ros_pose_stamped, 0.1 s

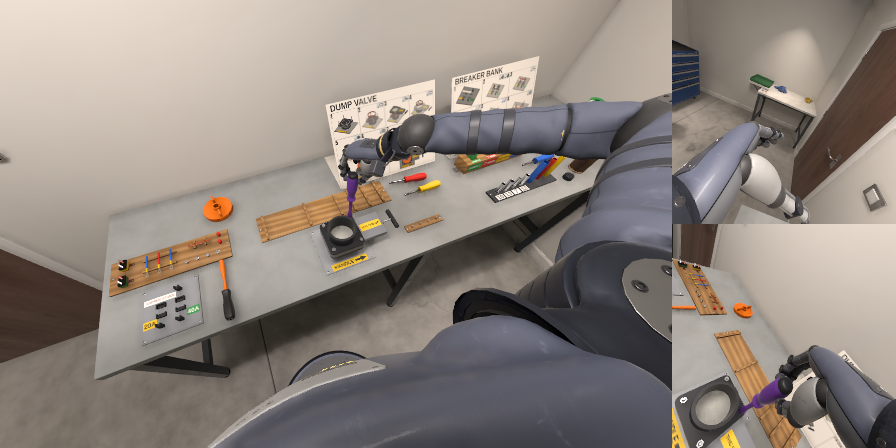R 521 -244 1119, 7 6 -100, 87 48 9, 19, tips 10 31 123, 24 65 126, 7 63 124, -11 43 56, -22 42 51. L 397 404 1463, 74 40 -54, 48 -88 0, 96, tips 15 12 123, 21 -106 124, 4 -106 125, -13 -107 122, -28 -104 102. Base. Head -22 57. Camera 113 -26 1614, 50 -21 -84, -38 -92 0
right_pose: {position: {x: 0.5209, y: -0.2441, z: 1.1185}, orientation: {x: 0.507, y: 0.861, z: 0.044, w: 0.014}}
right_gripper: {position: 0.0186}
right_thumb: {thumb_x: 0.0095, thumb_y: 0.0307, thumb_z: 0.1229}
right_index: {index_x: 0.0245, index_y: 0.0654, index_z: 0.1256}
right_middle: {middle_x: 0.0065, middle_y: 0.0632, middle_z: 0.1244}
right_ring: {ring_x: -0.0105, ring_y: 0.0428, ring_z: 0.0564}
right_little: {little_x: -0.0222, little_y: 0.0416, little_z: 0.0510}
left_pose: {position: {x: 0.3969, y: 0.4043, z: 1.4633}, orientation: {x: -0.850, y: -0.217, z: -0.465, w: 0.119}}
left_gripper: {position: 0.0960}
left_thumb: {thumb_x: 0.0151, thumb_y: 0.0120, thumb_z: 0.1231}
left_index: {index_x: 0.0211, index_y: -0.1057, index_z: 0.1242}
left_middle: {middle_x: 0.0040, middle_y: -0.1062, middle_z: 0.1253}
left_ring: {ring_x: -0.0125, ring_y: -0.1069, ring_z: 0.1215}
left_little: {little_x: -0.0281, little_y: -0.1044, little_z: 0.1022}
base: {forward: 0.0000, left: 0.0000, turn_left: 0.000}
head: {pan: -0.390, tilt: 1.000}

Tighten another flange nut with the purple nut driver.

right_pose: {position: {x: 0.5215, y: -0.2452, z: 1.1166}, orientation: {x: 0.544, y: 0.838, z: 0.044, w: 0.016}}
right_gripper: {position: 0.0035}
right_thumb: {thumb_x: 0.0185, thumb_y: 0.0547, thumb_z: 0.1139}
right_index: {index_x: 0.0215, index_y: 0.0501, index_z: 0.1205}
right_middle: {middle_x: 0.0055, middle_y: 0.0522, middle_z: 0.1204}
right_ring: {ring_x: -0.0102, ring_y: 0.0426, ring_z: 0.0567}
right_little: {little_x: -0.0218, little_y: 0.0416, little_z: 0.0510}
left_pose: {position: {x: 0.3981, y: 0.4038, z: 1.4631}, orientation: {x: -0.850, y: -0.217, z: -0.465, w: 0.119}}
head: {pan: -0.388, tilt: 0.998}
